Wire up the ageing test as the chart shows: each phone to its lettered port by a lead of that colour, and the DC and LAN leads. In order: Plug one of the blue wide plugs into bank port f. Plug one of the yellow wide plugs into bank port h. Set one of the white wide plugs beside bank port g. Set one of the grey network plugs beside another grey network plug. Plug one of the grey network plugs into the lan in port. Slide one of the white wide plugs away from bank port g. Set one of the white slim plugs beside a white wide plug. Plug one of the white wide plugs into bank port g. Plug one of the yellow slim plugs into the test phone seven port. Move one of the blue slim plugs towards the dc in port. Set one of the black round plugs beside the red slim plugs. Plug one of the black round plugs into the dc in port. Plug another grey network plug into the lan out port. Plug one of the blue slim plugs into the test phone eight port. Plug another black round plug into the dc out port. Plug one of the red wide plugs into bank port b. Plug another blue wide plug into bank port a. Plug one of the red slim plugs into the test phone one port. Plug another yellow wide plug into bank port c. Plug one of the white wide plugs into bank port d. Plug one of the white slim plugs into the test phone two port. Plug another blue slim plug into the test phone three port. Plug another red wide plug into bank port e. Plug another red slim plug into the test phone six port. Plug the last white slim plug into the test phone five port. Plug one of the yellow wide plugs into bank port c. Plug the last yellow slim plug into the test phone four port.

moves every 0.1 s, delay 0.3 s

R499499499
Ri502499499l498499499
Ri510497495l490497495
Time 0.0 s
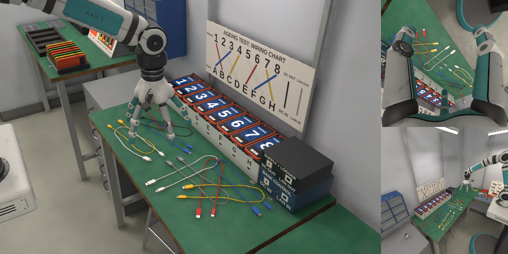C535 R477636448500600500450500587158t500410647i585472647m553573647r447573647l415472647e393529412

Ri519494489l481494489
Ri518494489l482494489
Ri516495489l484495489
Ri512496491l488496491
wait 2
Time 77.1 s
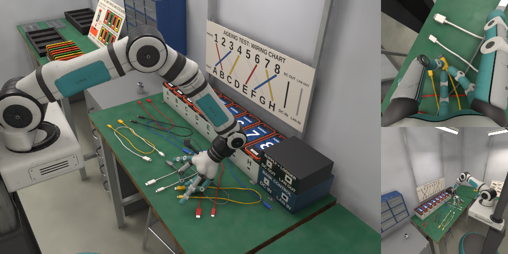C535 R496711466436577491576564511013t500486644i603466637m510511644r491511644l401468641e473584459

R500502499t500502499
Rm498502501r502502501l503501502
Rl504501503
Rt500499501m499504502r501504502
Rt500501500m498503501r502502501l501500500
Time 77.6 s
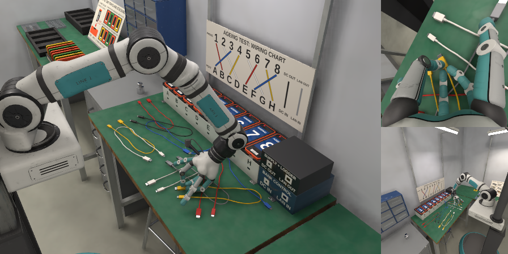C535 R497712466436577491576564511008t500488643i595469643m509508643r491508642l400468640e473585459

Rm497502501l497499498
Rt500502499l497499498
Rm497502500
Rt500501500r502502500
Rm497502500
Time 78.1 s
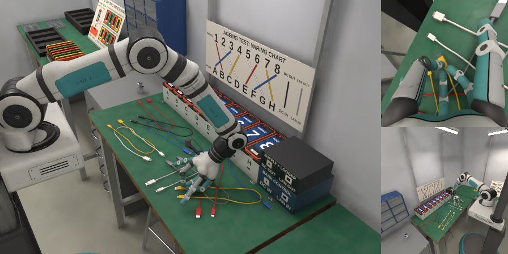C535 R497712466437577491576564511007t500489643i593469644m509507643r491507643l404469643e473585459

hold
hold
Rt500501500
hold
Rr503501501
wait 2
Rt500501500m496501500
hold
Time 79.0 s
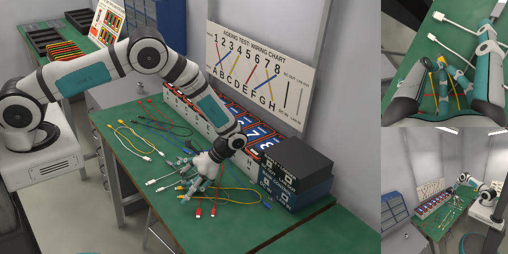C535 R497712466437577491576564511004t500491643i593469644m509507643r492506643l401468640e473585459

Rr503501500
hold
hold
Rt500501500m496501500r503501500
hold
hold
Rm496500500r503500500
hold
Rt500501499m496500499
Rm496500499r504500499
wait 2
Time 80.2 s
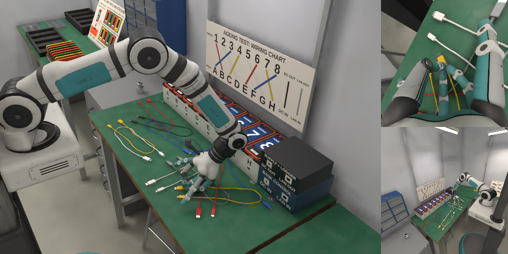C535 R497712466437577491576564511002t500493643i593469644m508505644r492505644l401468640e473585459

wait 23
R498497500
R498494500
R499491499t500501500
R500490499
R500489499
R499489500
R499492500t500501500m495500499
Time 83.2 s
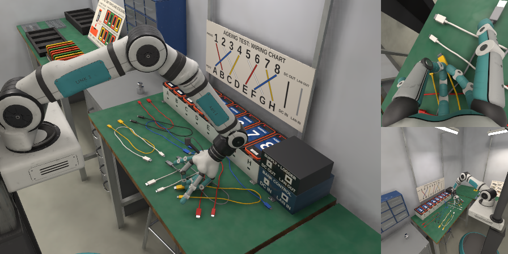C535 R497710466436577491576564511002t500493643i593469644m509506644r492506644l401468640e473584459

hold
hold
Rt500502499m495499498
hold
Rr505499498
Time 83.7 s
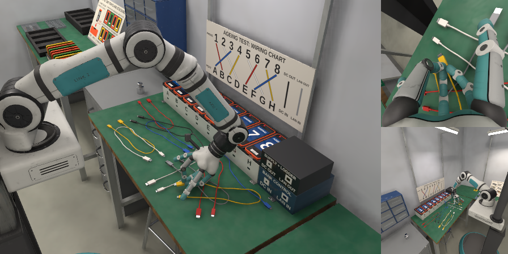C535 R497706466436577491576564511002t500493643i593469644m508506645r492506645l401468640e471581458

hold
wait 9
R501498499499504497500
R503496500497509493500
R506493500496515488500
R508491500495520485500
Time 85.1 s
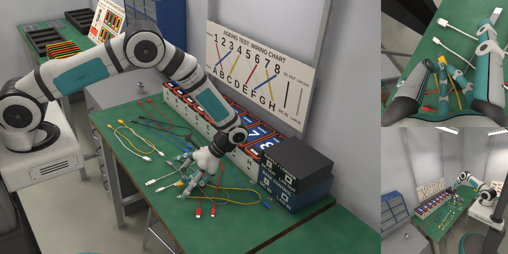C535 R497706466437577491576564511002t500494643i593469644m508506645r492506645l401468640e471581458

R509490500494524483500
R510491501495527482500
R510492502497528483500
R511493501498528484500
R511494501499529485500
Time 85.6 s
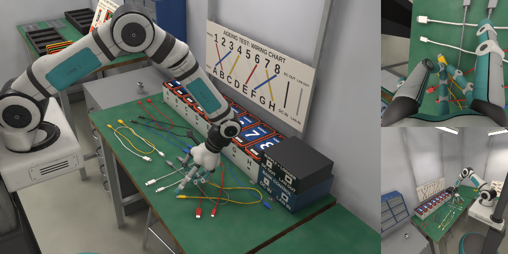C535 R502703467457590502587542476002t500494643i593469644m508506645r492506645l401468640e466569455

R511494501501529487500
R512495501503530488500
R512495500504530489500
R512496500505530490500
R513497501507531491500
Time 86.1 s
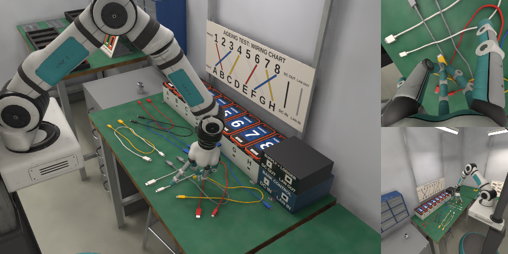C535 R509700468488598516570520431002t500494643i593470644m508506645r492506645l401468640e458557451

R513498501508531493500
R514499500508531495500
R514500500509530496500
R513500500510528497500
R513500500511528498500
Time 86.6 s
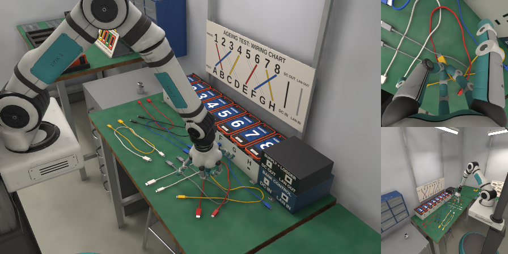C535 R517699469516595525524521405002t500494643i593470644m508506645r492506645l401468640e454552448

R514501501512528499500
R514502501513527499500
R513503500514526499500
R513504499516526499500
R514504499517527498500
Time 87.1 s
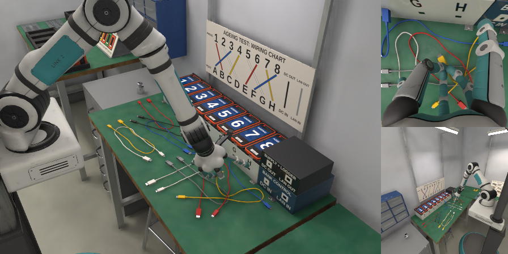C535 R525700470534589530474540412002t500494643i593470644m508506645r492506645l401468640e456554447

R514505500516525497500
R514505501515522497500
R512503502512516498500
R509501502507508498500
R505500502503503499500
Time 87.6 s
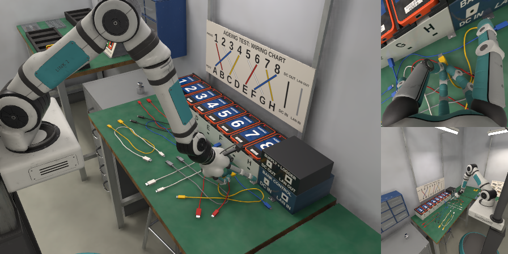C535 R533702470551578535441562448002t500494643i593470644m508506645r492506645l401468640e460559446

hold
hold
hold
hold
hold
hold
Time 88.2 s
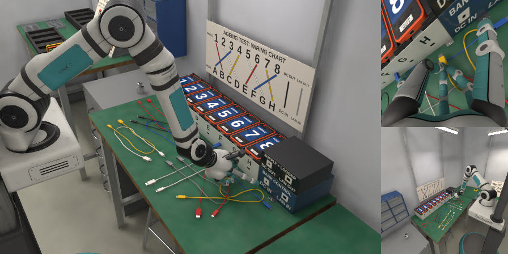C535 R537703471557574536437567461002t500494643i593470644m508506645r492506645l401468640e463563446

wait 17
R501499501501500497500
R503500503503499495500
R505501506506497492500
R508501507507496489500
R506501506506497490500
R504500504505498493500
R502499501503499496500
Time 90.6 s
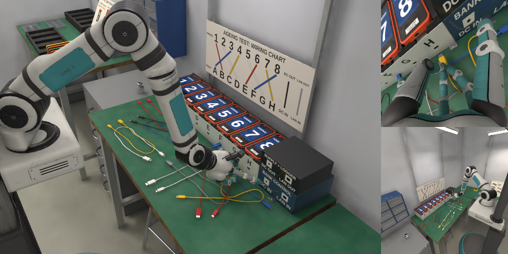C535 R539704473562567541444574463002t500494643i593470644m508506645r492506645l401468640e465565446

hold
hold
hold
hold
hold
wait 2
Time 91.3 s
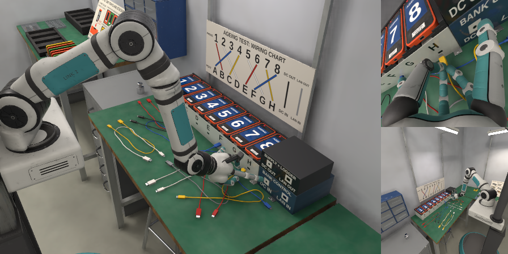C535 R541704475566559547452581466002t500494643i593470644m508506645r492506645l401468640e468570444

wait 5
R501499501
R502499502
R503500503
R502500503
R502500502
R501501501
R501502501
R501501501
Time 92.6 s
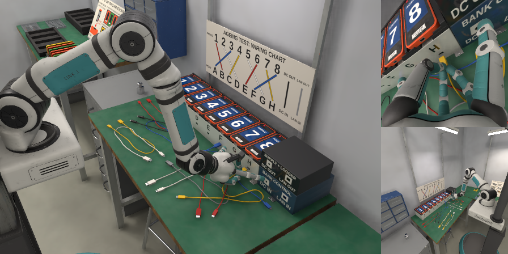C535 R542704476566559547452581466002t500494643i593470644m508506645r492506645l401468640e468571445

R501501502t500499500i501500499m497500499r503500499l499500499
R501501502i502499498l498499498
R502501502t500499501i503499498l496499497
R502499502m496499499r503499499l499500499
R502498502i502499499l501500501
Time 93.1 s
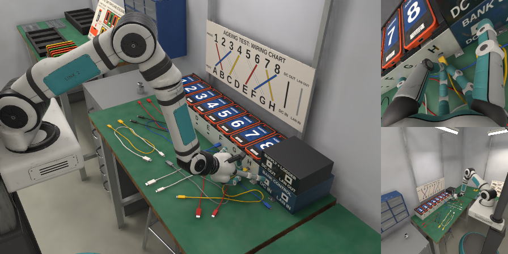C535 R543705477566559546452581466002t500494643i593470644m508507645r492507645l401468640e469572446

Ri502500499l501500501
hold
Ri501500499l497499498
hold
hold
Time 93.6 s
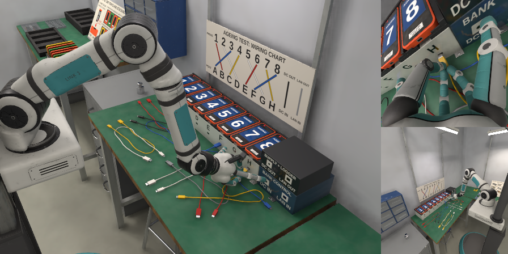C535 R543706477566559546451581466005t500493644i597468641m508509646r492509646l399467639e469572446

hold
hold
hold
hold
hold
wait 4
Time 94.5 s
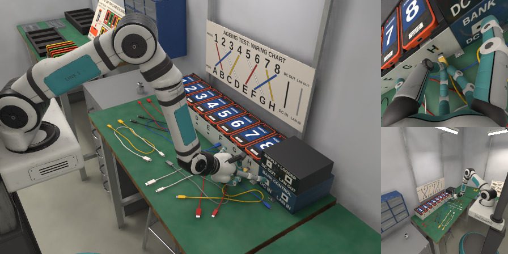C535 R544706477566559546451581466005t500493644i598468640m508510646r492509646l397466638e469572446

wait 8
R500498501
R499498500
R499498499
R500497498
hold
R502498500
Rm497498498
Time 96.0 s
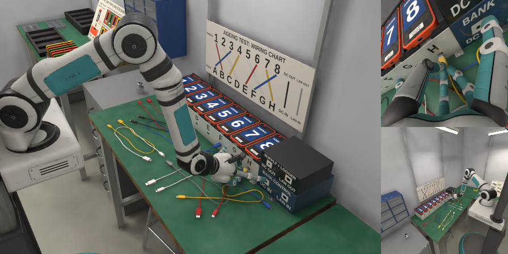C535 R543706477566559546452581466004t500493644i598468640m508509646r492508645l397466638e469572446

R503498501
hold
Rr503497498
hold
Rr503496498
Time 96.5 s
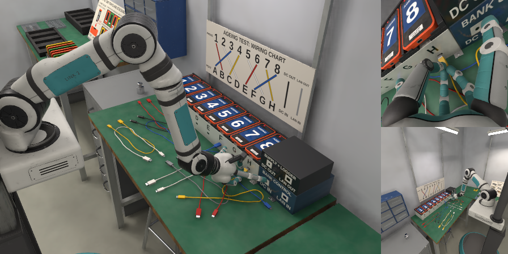C535 R544705476566559546451581466005t500493644i598468640m508509646r493510646l397466638e469572445

hold
hold
hold
hold
hold
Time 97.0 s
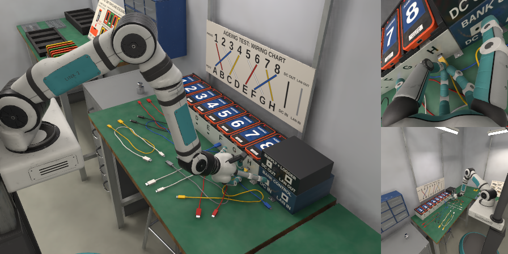C535 R544705476566559546451581466005t500493644i598468640m508509646r493510646l397466638e469572445

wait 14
R500498501
R499498500
R499498499
R500498498
R502499498
R503499499
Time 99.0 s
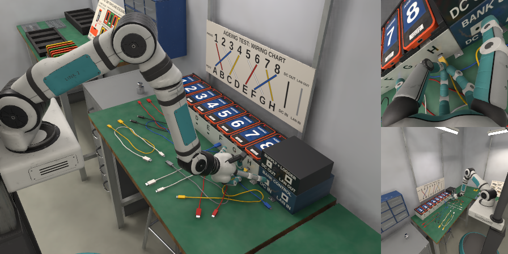C535 R544705476566559546452581466004t500493644i598468640m508508646r493509646l397466638e469572445

hold
R503498501t500501500
hold
R502498502t500501499m496498498
hold
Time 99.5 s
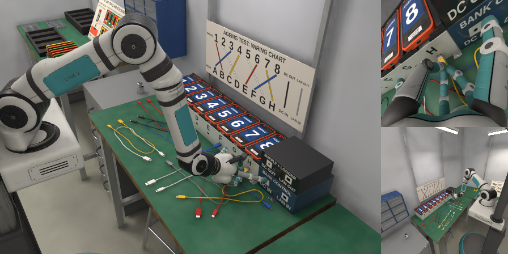C535 R544705476566559547452581466004t500493644i598468640m508507645r493509646l397466638e469572445

hold
Rt500499500
hold
hold
hold
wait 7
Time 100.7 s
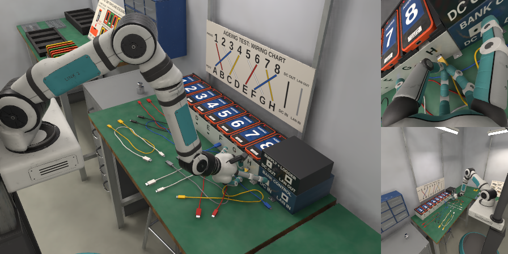C535 R544705476566559546451581466004t500493643i598468640m508508646r493510646l397466638e469572445

hold
R499498503503503496500
R497497504505505492500
R498498504504504493500
R500498503m496498498
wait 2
R503498502
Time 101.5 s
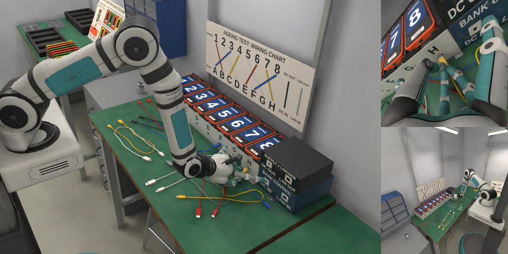C535 R543705476572553545455585472004t500493643i598468640m509508646r493510646l397466638e470574446

R503498503501500498500
R505498504502500496500
R506499505504500493500
R508498505506500490500
R508498506507499488500
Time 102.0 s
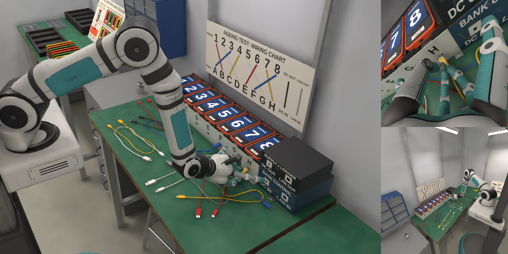C535 R543705476573551545456586473005t500493643i598468640m509509646r494511646l397466638e470575446

R508497506508499487500
R507496506507500489500
R505496506504499492500
hold
hold
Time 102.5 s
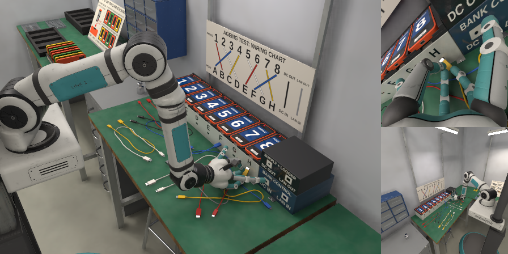C535 R545706477580534549470594482009t500493643i598468640m513518650r495508645l397466638e474583445

hold
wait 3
R504495506501499499500
R502494506i499500500
R499492505500498500500i499500501
R497491504499498502500i499500501
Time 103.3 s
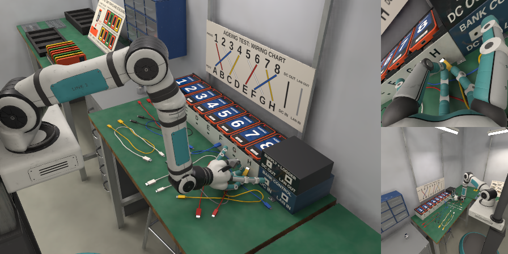C535 R545706477581531549473595484009t500493643i598468640m513519650r495507645l397466638e475586445

R497492503498499502500
R498494503499499502500
R499495503499499502500t500499501i504499497m491489494r500501500l497499498
R500495503499499502500t500495502i511496492m494493495r498503501l496499497
R500496504499498501500t500492503i512496491m496497497r496506502l496499496
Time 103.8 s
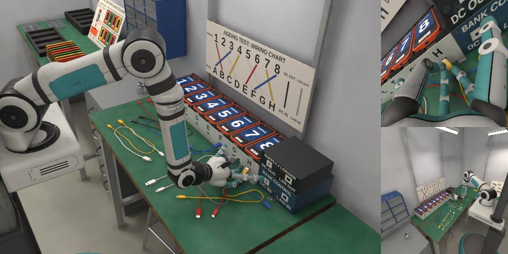C535 R544704477580536548469593481010t500493643i597469641m514518651r495507645l397466638e473581446

R500496503499498502500t500494502i511496491m496496497r496504502l495498496
R500495502498499503500t500493501i508498494m497498497r496505501
R497494500496500506500t500497500m498498498l495498496
R493489496494500510500t500495500m502503500r497505500
R492484494492500513500t500498500m502502501r499502500l496499496
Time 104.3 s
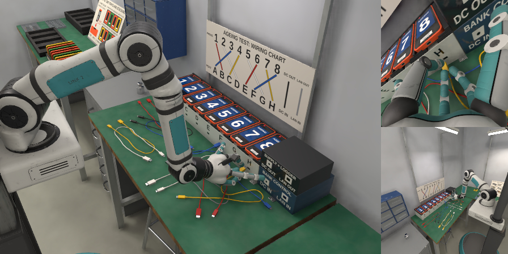C535 R543702478577542548464591478014t500485646i609464632m510514647r492511646l394465635e472578446

R492485494492500513500t500496500m503504501r497504500l497499497
R494488496493500510500
R496493498
R498497499499500502500
Rm501501500
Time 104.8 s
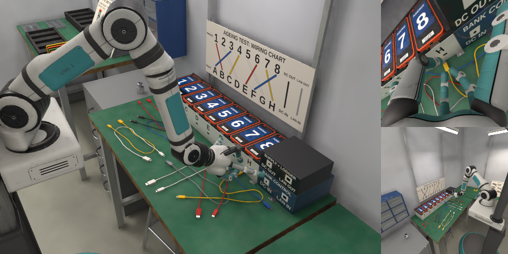C535 R540697475567561542448579468024t500479646i613464629m512516647r488516646l388463630e464564447

hold
hold
R498499499r501499500
R497499499t500501500m499498500
R495499497t500500501m499499500r499500500
R492499495t500503499i498500502m498497499r501498499l501501501
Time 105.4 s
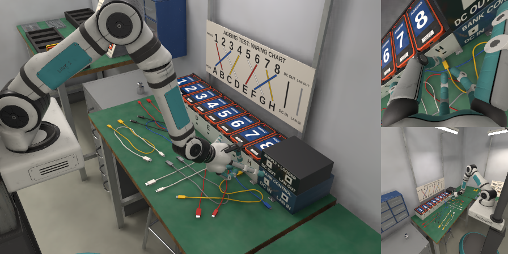C535 R539696475565564541445577466028t500478646i613464629m513518647r487518646l388463629e462561447

R491499494t500501500i499500500m499499500r500499500l499500500
R491500495t500504500m498497500r503497501
R492501496499500501500
R493501496t500501500m499499500r501500500
R495502497498500503500r500500499
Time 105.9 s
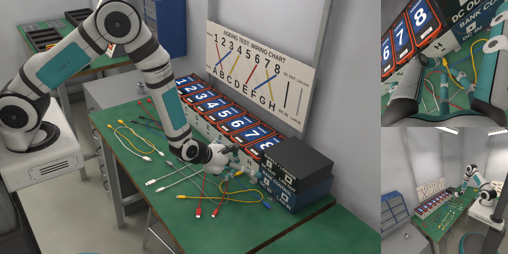C535 R537696473565564541445577466024t500480646i612464630m512516646r487517646l388464630e461560446

R496504497498500504500t500498500m501501500
R497504498498500504500t500497500m502503500r498502500
R497504498497500504500t500498500i504499496m501502500r499501500
R498504499497500504500t500496500m503504500r497503500
R498504499498500504500t500498500m501502500r499501500
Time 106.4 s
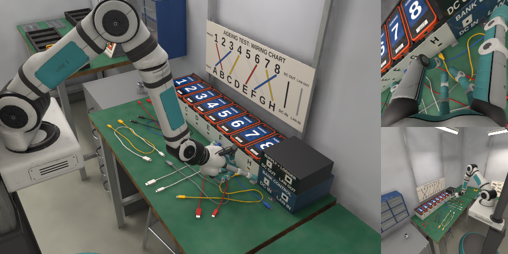C535 R534698472563568539442574464021t500481646i608465633m511514647r489515646l388464630e460559445

R498503499498500503500t500497500m502503500r498503500
R499501499499500502500i504498496
hold
R499499499
hold
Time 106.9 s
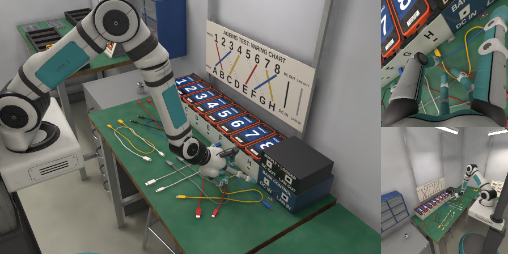C535 R532701471558574536437568461029t500477646i608465634m513518647r487518646l388464630e460559446

Ri504499496
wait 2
R502500503
R505501507499500500500
R509502512499500501500
R512503517499500502500
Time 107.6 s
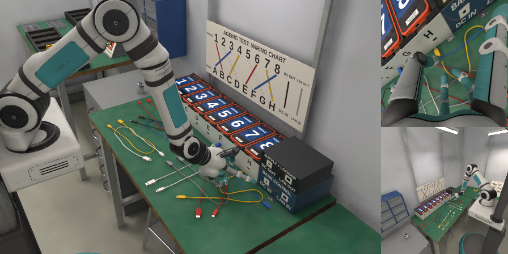C535 R533701471557574536437567461032t500476646i609464633m514520647r486520646l388464630e460559446

R514504519
R514504518499500501500
R511502513
R507501508
R503500504
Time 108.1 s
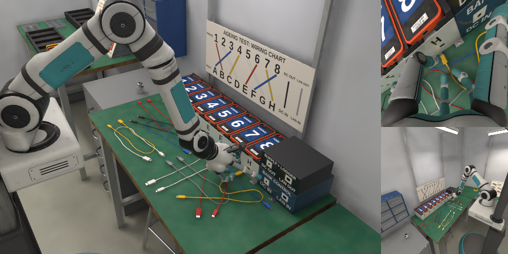C535 R539703479555576534435565460032t500476646i609464633m514520647r486520646l388464630e462562451

hold
hold
hold
R496505497502498498500t500501500m500499500
R494511496503496496500t500504498i502499498m498497498r502498499l501500500
R495514496t500501500i504499497m500499500r500500501l499500499
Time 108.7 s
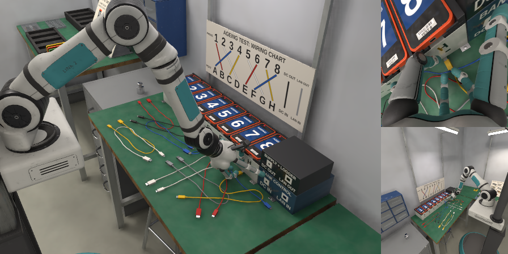C535 R542704482555576534435565460032t500476646i609464633m514520647r486520646l388464630e463564454

R498511499501499498500t500501500m499499500r500499500
R499507500t500503499i501500499m498497499r502497499l499500499
R501503501t500501500i502499498m499499500r501498500l497499497
R502502501i501500499r500501500
R502502501t500502499i498501502m499498499r501499499l498499498
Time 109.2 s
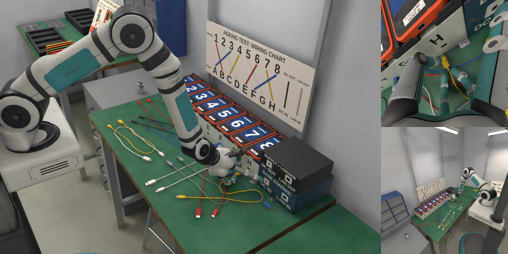C535 R540709481557573538439568459030t500478646i611464631m513518646r486519646l390465632e466569452

R502502501t500501501i500500499m499500501r501500501l497499497
R501502501t500503501m499498501r501499502
R500502501i502499498m499499502r501500502
R500503500t500504500m498499501r502499501
R499503500t500505500m497498501r503499501
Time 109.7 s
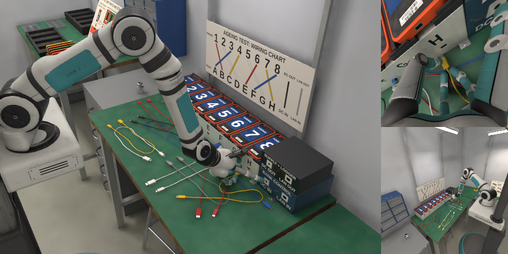C535 R541710482557573538439568459022t500480646i611464631m511514645r488515645l391465632e467570452

R499503499t500505500m497499501r503499501
R499503499t500504500m497499501r503499501
R499503499t500504500m496499501r504499501
R499503500
R499503500t500503498i498501502m497500499r504501499
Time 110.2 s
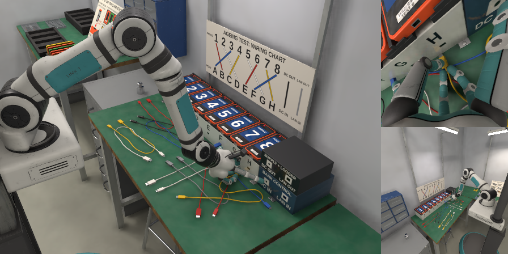C535 R541711482557573538440568459010t500487647i613463629m509509646r490509645l390465632e467571452

Rt500507496i494502505m494498497r506499497l501500500
R500503500t500507496i494502505m494497497r506498497l504501503
Ri494502505m494498498l506502505
R500501500t500502500i494502505m495500500r505501500
R499498500i494502505m495500499l499500499
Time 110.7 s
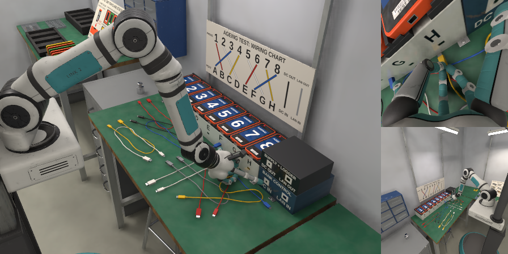C535 R540712481557573538440568459002t500493644i610464632m508505645r491505644l393465634e468571452

R498495499t500502499i494502504
R497492498i495502503
R496489497t500503498i496501503m495498498r505499498
R495488497t500504498i495502503m494497497r506498497l498499498
R495489498i494502504l499499499
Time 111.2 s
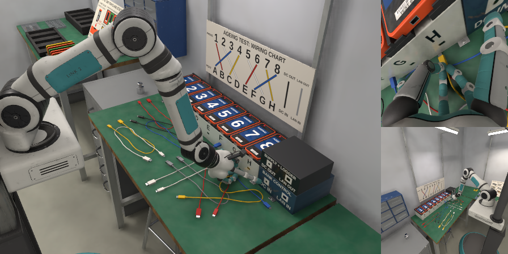C535 R540711481557573538440568459001t500494645i602467638m508505646r491506645l399467639e467571452

R497492498t500504498l499500499
R499497499i496501502l499500499
hold
hold
Ri497501501
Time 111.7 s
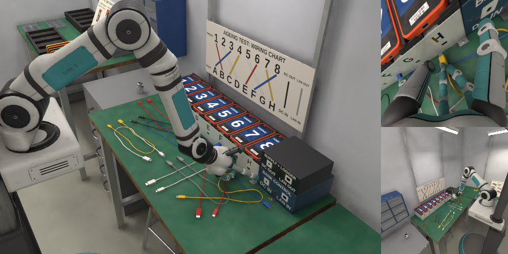C535 R538706480557573538440569459001t500495644i594470643m508506646r492506645l403468642e465566451

hold
R499499499
R498498497
R497497493500501501500
R495495487
R493493483499502501500
R494493484
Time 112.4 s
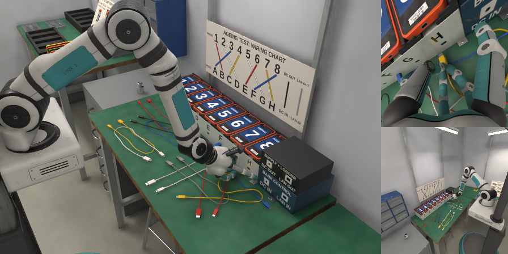C535 R538706479557573538439568459001t500495644i589471645m508506646r492506645l405469643e465566451

R497494488500502500500
R500497493
R502498498
R502499500
hold
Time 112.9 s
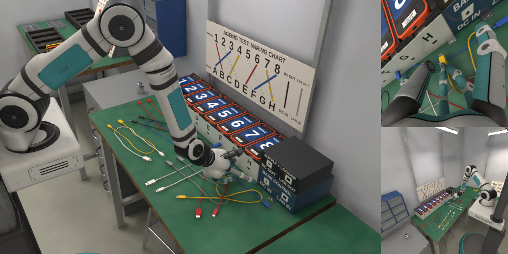C535 R536703472557574536437567461001t500495644i589471645m508506646r492506645l405469643e463562447

hold
hold
R501499501500499500500
R504499502500497500500
R508500504501494499500
R510501505501493498500
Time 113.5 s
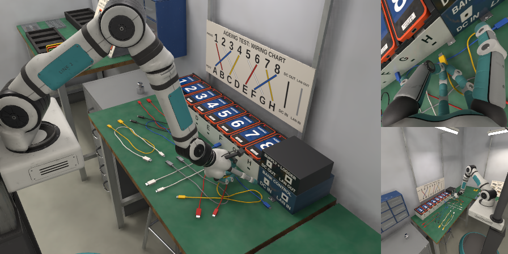C535 R537703472557574536437567461001t500495644i589471645m508506646r492506645l405469643e463562447

R509501505501494499500
R506500504501495499500
hold
hold
R500499500
